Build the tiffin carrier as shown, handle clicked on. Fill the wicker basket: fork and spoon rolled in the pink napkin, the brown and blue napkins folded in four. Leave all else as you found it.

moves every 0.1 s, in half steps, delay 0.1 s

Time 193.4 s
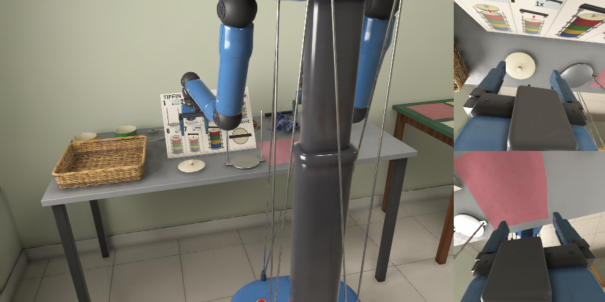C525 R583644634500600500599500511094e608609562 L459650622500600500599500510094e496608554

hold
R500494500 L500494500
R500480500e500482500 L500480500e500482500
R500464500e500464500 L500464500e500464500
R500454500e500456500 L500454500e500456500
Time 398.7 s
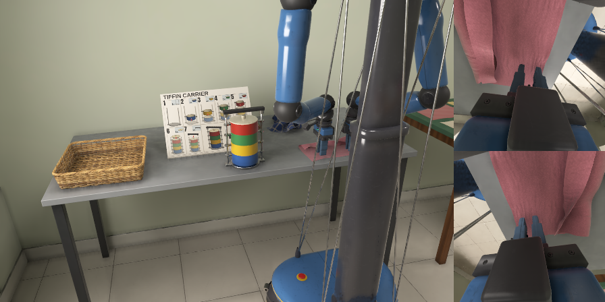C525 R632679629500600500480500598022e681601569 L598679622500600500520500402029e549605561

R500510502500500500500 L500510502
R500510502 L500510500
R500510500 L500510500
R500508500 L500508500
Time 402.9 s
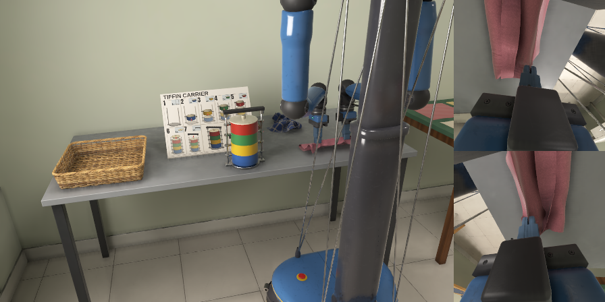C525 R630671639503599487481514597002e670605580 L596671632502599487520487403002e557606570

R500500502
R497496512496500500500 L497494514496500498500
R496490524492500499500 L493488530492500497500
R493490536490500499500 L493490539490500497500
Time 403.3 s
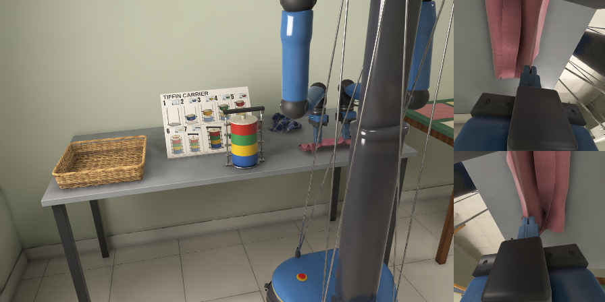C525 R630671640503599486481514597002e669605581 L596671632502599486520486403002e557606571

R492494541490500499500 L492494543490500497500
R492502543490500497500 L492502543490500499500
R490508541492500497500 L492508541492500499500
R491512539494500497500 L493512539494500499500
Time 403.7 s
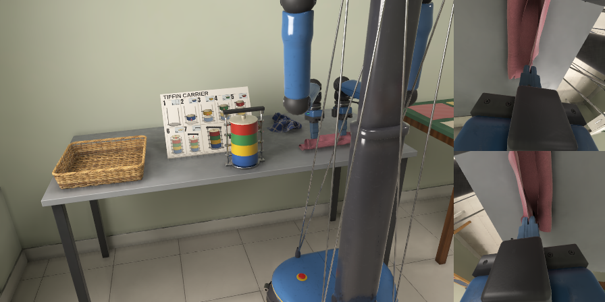C525 R629669648504598479481521596002e663606591 L594669641505598479519479404002e561605581

R493516536496500500500 L493516536496500500500
R493520532498500500500 L493520532498500500500
R494522528 L493522530
R496522524 L494522524500500500500
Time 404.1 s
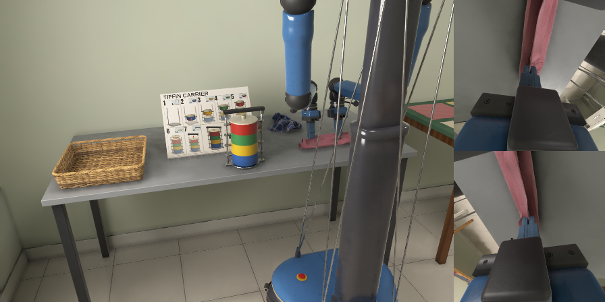C525 R627673657505597475481526595002e658605601 L593673650505597475519474405002e564603590

R496522520 L496522520
R497514512 L499514512
hold
hold
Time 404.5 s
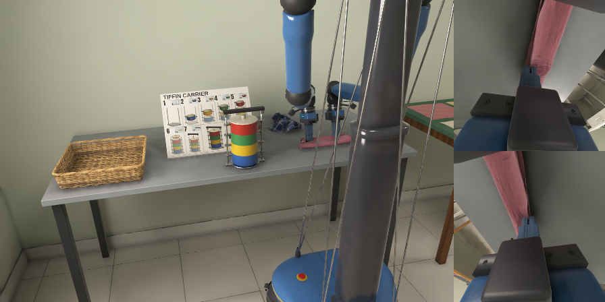C525 R626677661505597475481526595002e656605605 L592677655505597474519474405002e565602595

hold
hold
hold
R502482496502500500500 L501484494504500500500
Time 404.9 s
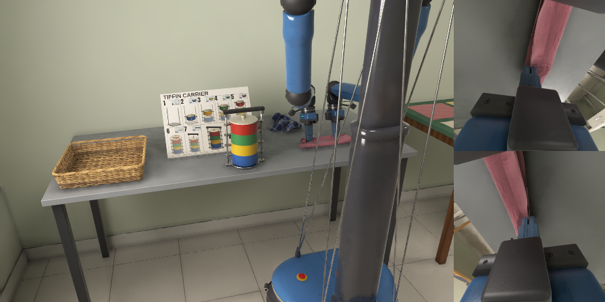C525 R626677661505597475481526595002e656605605 L592677654505597475519474405002e565602595

R505464490506500503500 L501466490508500501500
R503458484510500503500 L501456484510500501500
R504458480512500501500 L504456480512500503500
R504458482514498501500 L504460482512500503500
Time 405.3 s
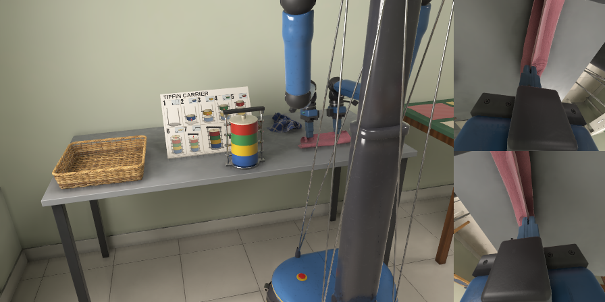C525 R626671660504598479481521596002e658605600 L592671653505598480519479404002e564603589

R503462486514500503500 L503464486512500503500
R503472492512500503500 L501468492512500503500
R502480496508500503500 L501472494508500503500
R500486498504500500500 L500476498504500500500
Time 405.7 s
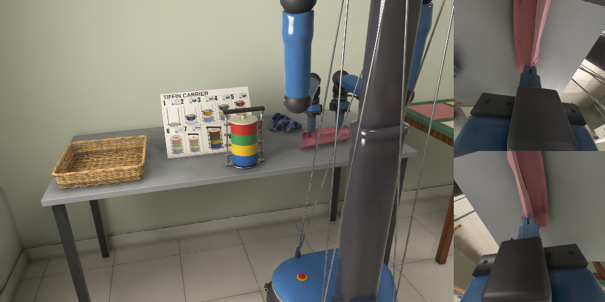C525 R627663656502599489480511597002e662606592 L593663649502599489520489403002e562605582

R500490500 L500482500
R500494500
L500496500
hold
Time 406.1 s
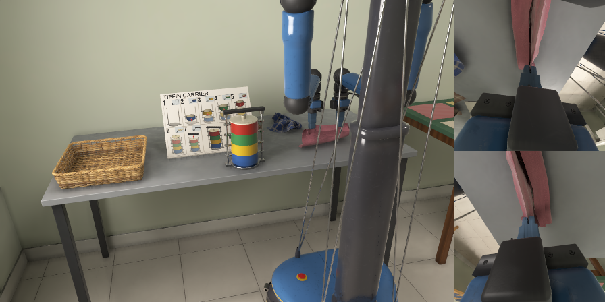C525 R627661656502600491480509598002e663606591 L593659649502600491520491402002e561605580

hold
hold
hold
hold
R499500506 L498496504
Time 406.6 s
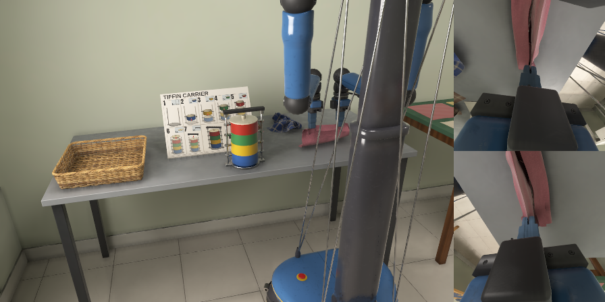C525 R627661656502600491480509598002e663606591 L593659649502600491520491402002e561605581

R497500512502500500500 L497490508502500502500
R497502514 L497488512
R497502512 L499488510
L499492506
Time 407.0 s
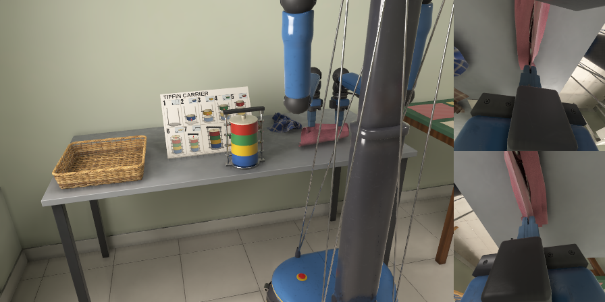C525 R626661659501600492480508598002e662606592 L592657651501600492520492402002e562605582

R502500502
hold
hold
hold
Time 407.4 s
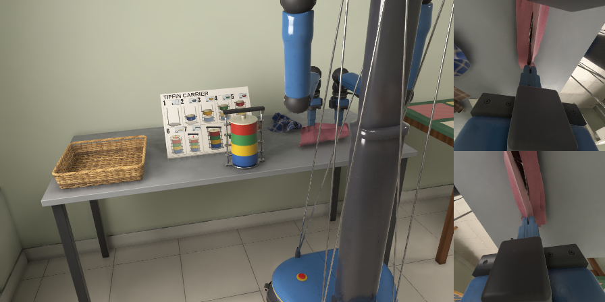C525 R626661659501600492480508598002e662606593 L592657652501600492520492402002e562605582

R497502514498500498500 L495502514498500498500
R494506528494500497500 L492506527494500497500
R493510534492500497500 L491514535492500499500
R495516536492500497500 L493522536492500499500
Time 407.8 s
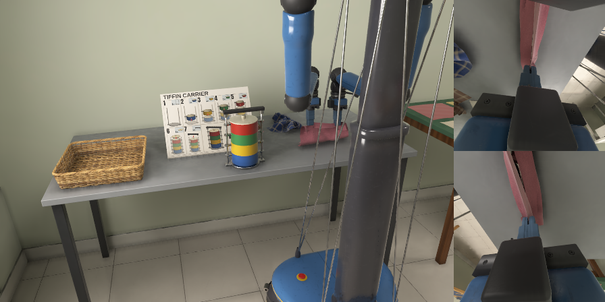C525 R625662663502599489480511597002e660606597 L591658655503599489519489403002e563604586

R495524534492500497500 L493530534492500499500
R496528528492500497500 L493534530492500497500
R496530524 L494538524
R496530520 L494542520
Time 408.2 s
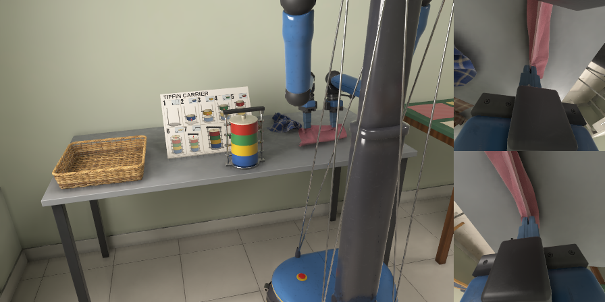C525 R624667669504598483481517597002e655604606 L590664662504598483519483403002e565602595

R497532516 L497544516
R497532512 L497542512
R499532508504500502500 L499536508504500502500
R500528504508500503500 L500530504508500503500
